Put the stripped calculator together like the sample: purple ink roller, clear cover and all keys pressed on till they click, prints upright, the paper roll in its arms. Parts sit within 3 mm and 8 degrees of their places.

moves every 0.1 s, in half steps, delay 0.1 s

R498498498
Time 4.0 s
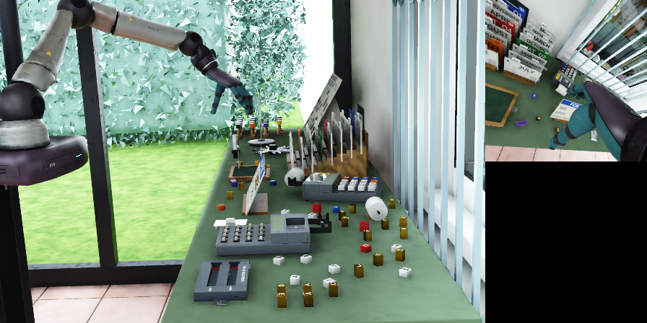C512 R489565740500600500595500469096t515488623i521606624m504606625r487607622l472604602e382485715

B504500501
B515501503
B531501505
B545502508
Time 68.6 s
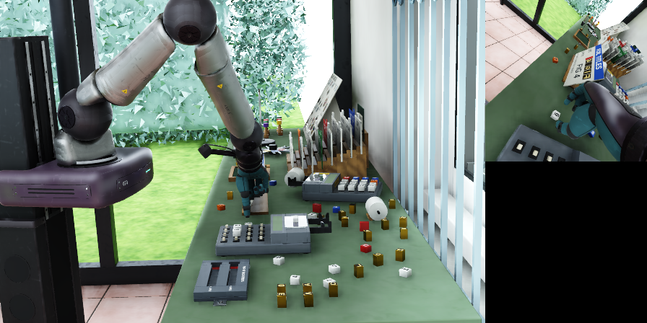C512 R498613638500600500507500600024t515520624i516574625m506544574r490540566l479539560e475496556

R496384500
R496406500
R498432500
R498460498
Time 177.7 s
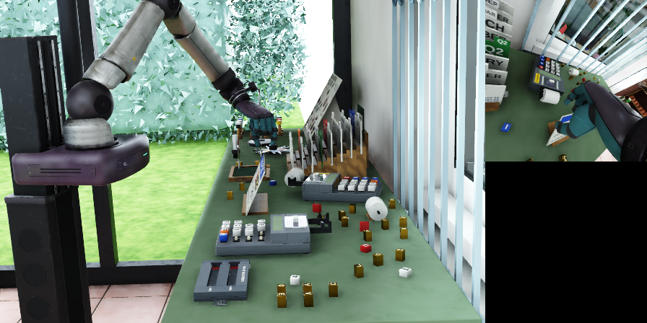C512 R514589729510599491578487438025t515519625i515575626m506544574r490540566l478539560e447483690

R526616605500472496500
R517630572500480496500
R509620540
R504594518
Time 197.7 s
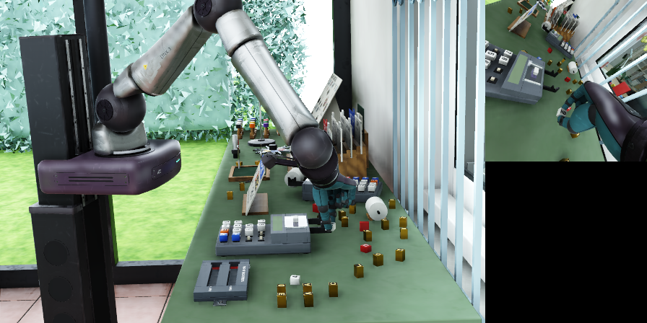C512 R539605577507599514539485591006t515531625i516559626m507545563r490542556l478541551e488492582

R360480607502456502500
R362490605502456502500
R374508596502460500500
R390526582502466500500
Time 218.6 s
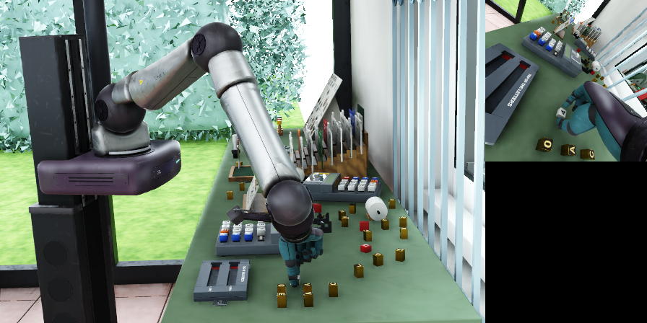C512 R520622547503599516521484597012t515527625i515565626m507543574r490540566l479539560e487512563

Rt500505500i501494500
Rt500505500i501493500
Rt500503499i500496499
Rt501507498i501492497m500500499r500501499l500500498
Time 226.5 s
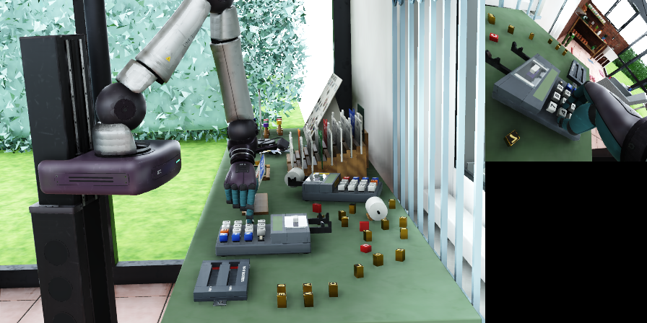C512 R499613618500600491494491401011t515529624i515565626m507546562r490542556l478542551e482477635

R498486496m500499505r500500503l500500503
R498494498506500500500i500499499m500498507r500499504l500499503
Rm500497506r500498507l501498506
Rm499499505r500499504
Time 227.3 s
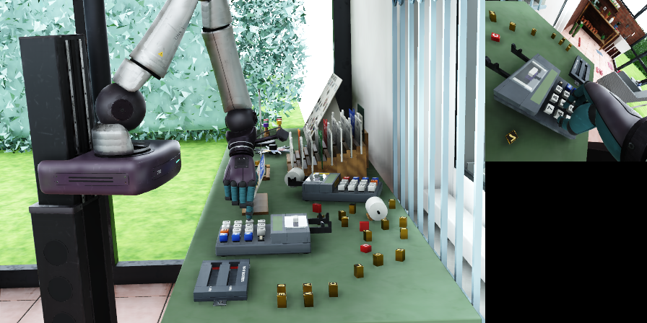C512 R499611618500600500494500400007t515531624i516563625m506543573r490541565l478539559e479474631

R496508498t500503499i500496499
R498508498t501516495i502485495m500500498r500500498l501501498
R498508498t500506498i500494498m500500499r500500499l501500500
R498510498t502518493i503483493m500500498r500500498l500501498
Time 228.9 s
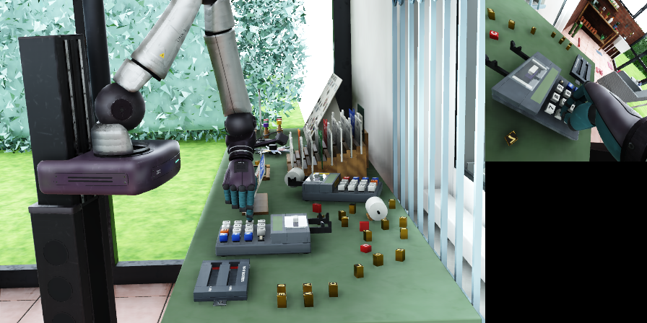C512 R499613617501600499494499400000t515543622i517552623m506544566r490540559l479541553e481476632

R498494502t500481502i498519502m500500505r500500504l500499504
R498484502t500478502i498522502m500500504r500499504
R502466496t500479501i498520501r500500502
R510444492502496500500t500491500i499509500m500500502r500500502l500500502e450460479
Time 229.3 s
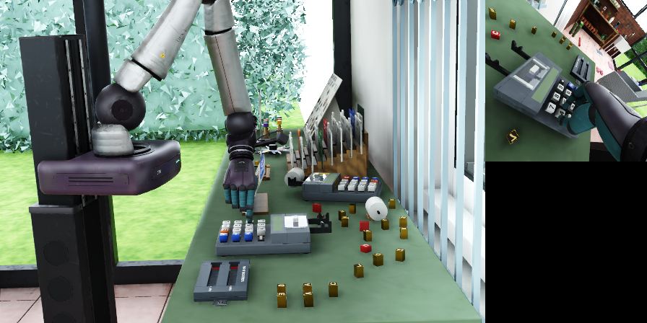C512 R499613618500600500494500400012t515528624i516566625m506544570r490540562l478540556e481476632

R536434479504488500500i500503500m500500502r500500502
R573438461506478500500m500500503r500500502
R607454444508466500500i500499500r500500502l501500502
R629472431510460500500
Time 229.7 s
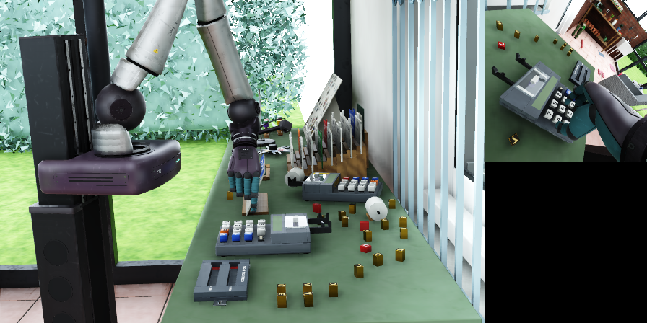C512 R503604616500600501499501400026t515518624i515575625m506544573r490539564l478540558e473470627

R639490427510456500500r500501501
R642502425510456500500
R644512425510454502500
R644518425510454502500e555542443
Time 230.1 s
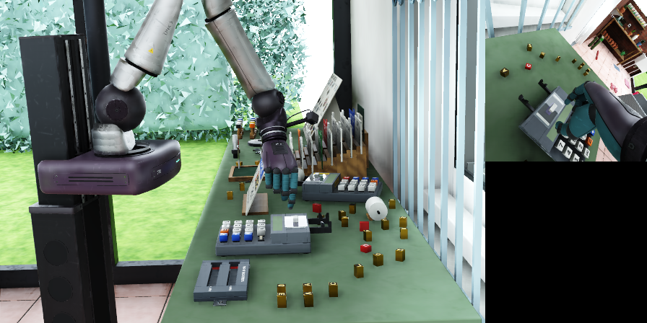C512 R524601606498600507521507402025t515519624i515575625m506544574r490540566l479539560e475470619

R644524425508454502500
R641532427508456502500
R629546433508460502500
R611560442508466500500
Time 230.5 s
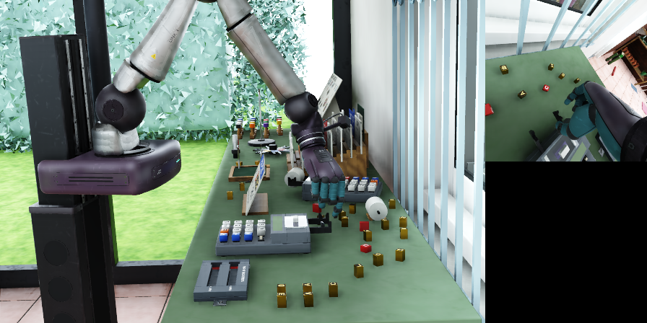C512 R546604594494599511543512411025t515519624i515575625m506544574r490540566l479539560e483477609

R581566458506474500500
R551560475
R524546488
hold
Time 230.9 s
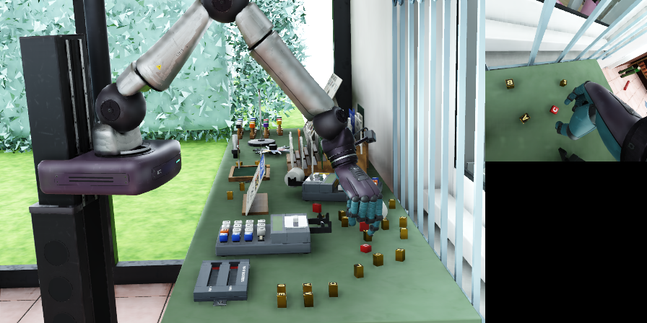C512 R561614587490599513557516419025t515519624i515575625m506544574r490540566l479539560e493490599

hold
hold
hold
hold
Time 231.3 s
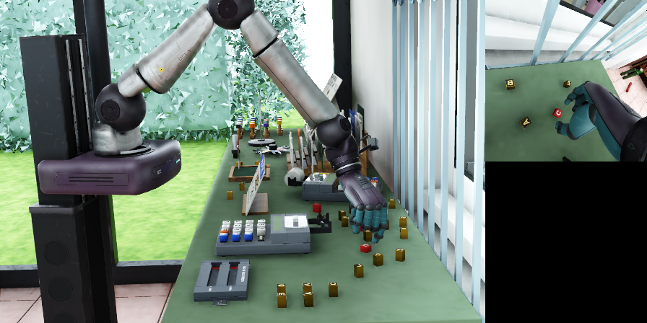C512 R562617586491599513557516420025t515519624i515575625m506544574r490540566l479539560e494491599

R498514500t500504500i500496500
R498528500500502500500
R498536500i500495500
R498534500t500503500i500496500
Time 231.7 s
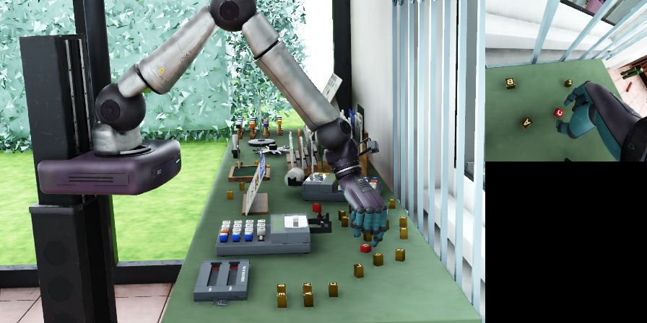C512 R562620586491599513557516419020t515522624i515571625m506544574r490540566l479539560e496493599

R498522500t500503500i500496500
R498514500i500496500
Rt500503500i500495500
Rt500503500i500495500
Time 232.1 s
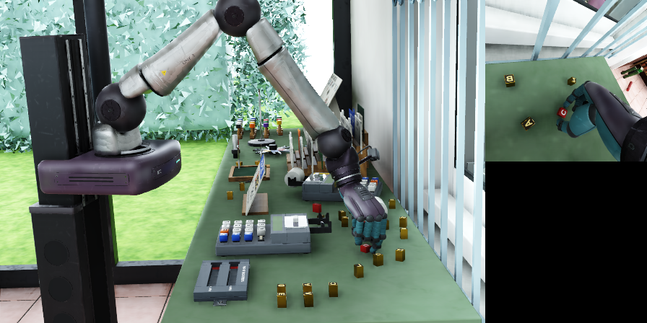C512 R562623586491599513557516419015t515525624i515566625m506544574r490540566l479539560e498495600

Rt500503500i501495500
Rt500503500i501495500
Rt500503500i501495500
Rt500503500i500495500
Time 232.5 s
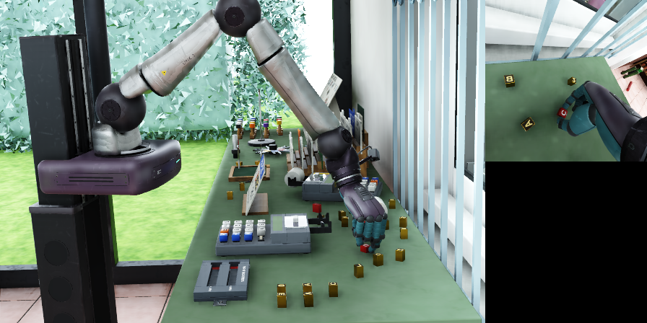C512 R562623586491599513557516419009t515528624i516561626m506544574r490540566l479539560e498495600

Rt500498500i500495500
Rt500503500i500497499
R496498500t500508498i501494497m500500498r500500498l500500498
R496484500t501514496i502492496m500500497r500500497e494490504
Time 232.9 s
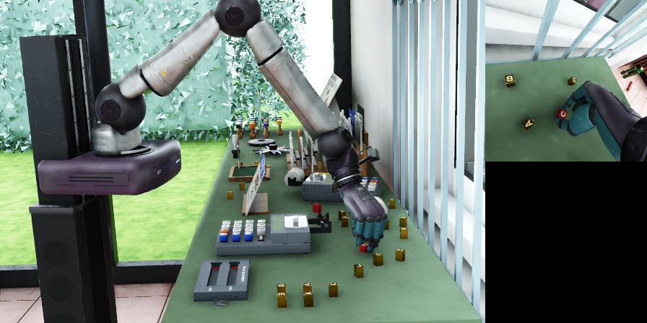C512 R562623586491599513557516419008t515527624i516558626m506544574r490540566l479539560e498495600

R494466500500502500500t501512497m500500497l501500497
R480434502500506500500i501490497m500500497r500500497
R458410503500514500500i501489497m500500497r500500497l501500498
R424404506500524500500m500500497l500500498
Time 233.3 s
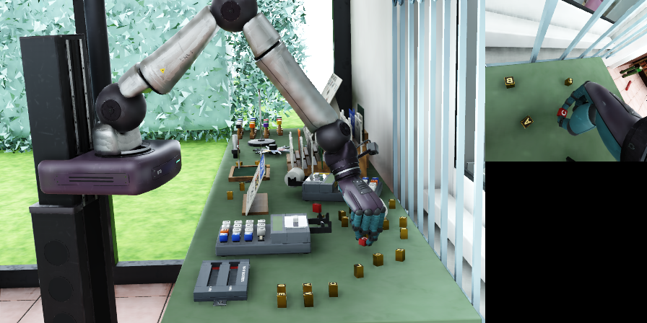C512 R561618587491599513555516418006t515530624i516559625m507544570r491540562l479540557e496492600

R394412512500534500500m500500497r500500497l500500498
R370432515500540500500e421418538
R356448517500546500500m500500497r499500497l500500498e421426542
R348462517500548500500e425436543
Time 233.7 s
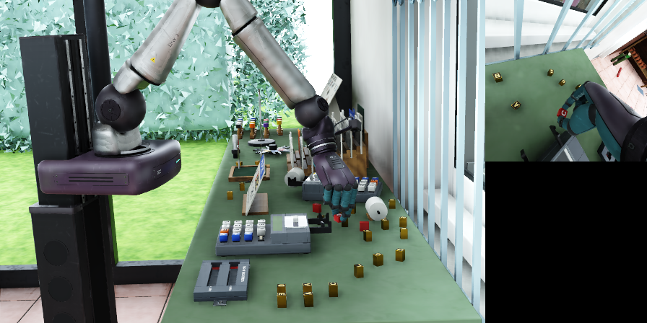C512 R543604589494599514538515409006t515530624i516558625m507544566r490540559l479540554e481476605

R344474517500550500500m500500497r500501498l500501498e429444539
R344486517500550502500e435454535
R346500517500550502500e447466529
R362522515500544502500m500501499r499501499l500501499e475484526
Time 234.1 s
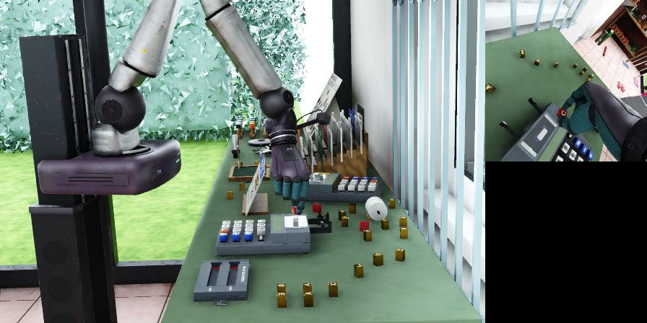C512 R520600592498599515513515402006t515530624i516558625m507544564r491541557l479541552e471468611

R386540514500536500500
R424550508500524500500
R456546505r500502499
R478532502502506502500
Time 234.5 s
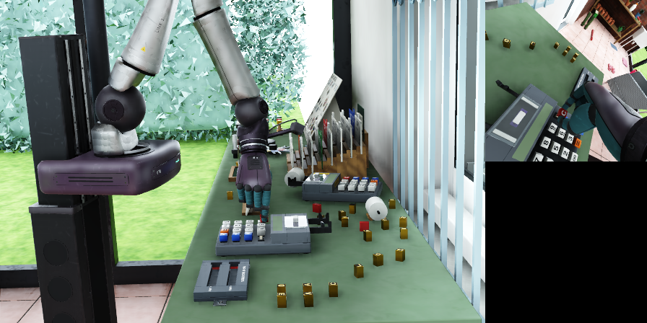C512 R505607594501599515497515401007t515530624i516558625m507545563r490542556l478542551e472469614

hold
hold
R498500498500500500500
hold
hold
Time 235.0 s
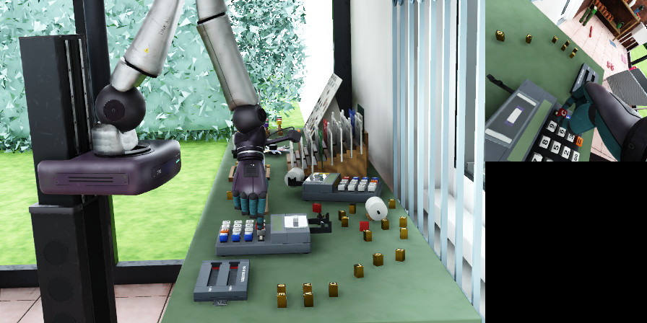C512 R504609594501599516496516401007t515530624i516558625m507545563r490543556l478542551e474470614

R500510500500504500500
R498522500500506500500
R498528500
R498528498
R500522498
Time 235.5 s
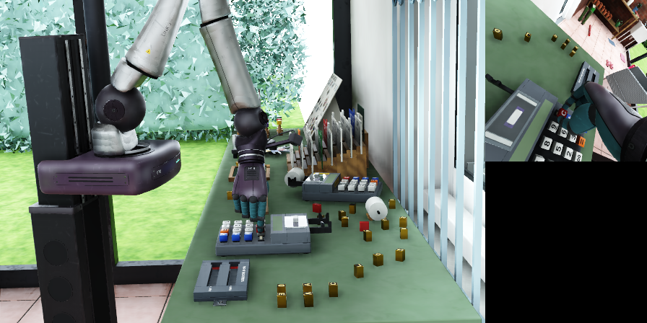C512 R504612594501599516493516401007t515530624i516558625m507545563r490543556l478542551e477472614

R498518498
hold
R498508500
hold
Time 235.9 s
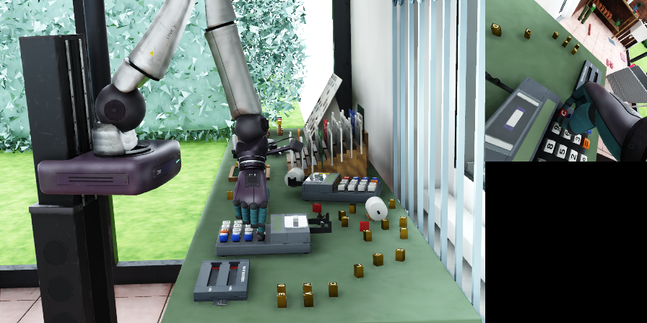C512 R505615593501599516493516401007t515530624i516558625m507545563r490543556l478542551e481474615

R498502500
hold
hold
Rt501505499i501494498
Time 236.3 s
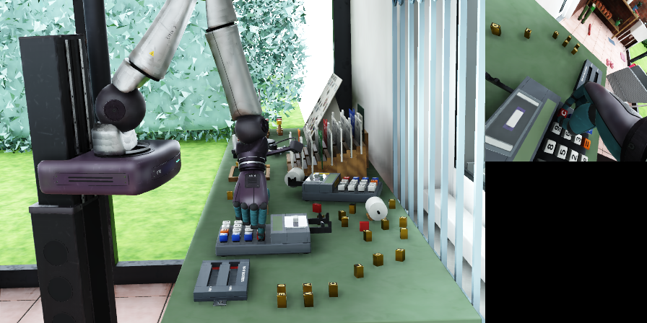C512 R505615593501599516493516402006t515530624i516558625m507545563r490543556l478542551e481475615

Rt501500500i500500501
Rt500498500i500502500
Rt500497500i500502500
Ri500501499
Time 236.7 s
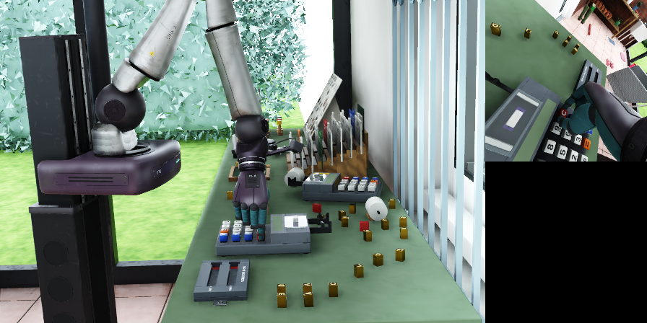C512 R505615593501599516493516402008t515530624i516560626m507545563r490543556l478542551e481475615

hold
hold
R496500502t500497501
R496498502
R496496502t500496501
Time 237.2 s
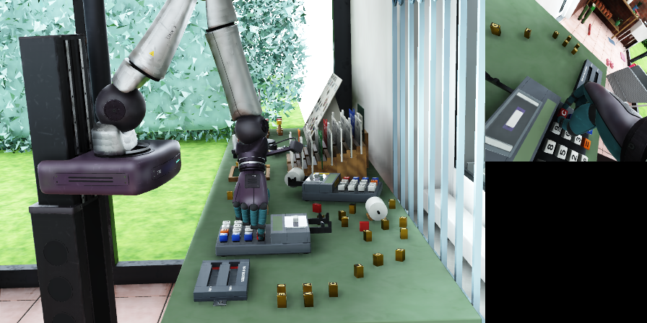C512 R505615593501599516493516402008t515530623i516561625m507545563r490543556l478542551e481475615

R498486504490500500500
R498472508474500501500t500495501
R500468510466500501500t499495501
R500474508
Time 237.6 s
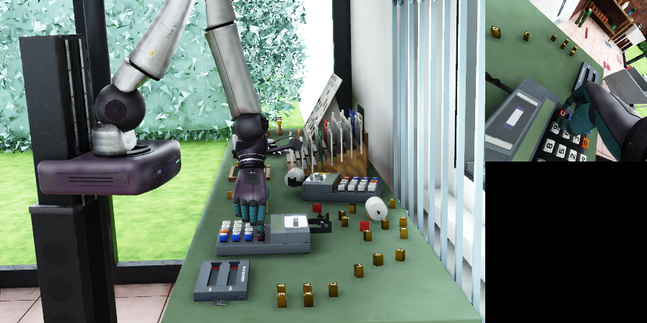C512 R504613594500600509493509401011t515527624i516561625m507545563r490543556l478542551e480474617

Rt500501500i500503500m500499503r500498502l500499501
Rt500504500i499503500m500498504r500499504l501497503
R496498498498500500500m500499507r500497505l501498505
Rt500503500r500499506l500499503
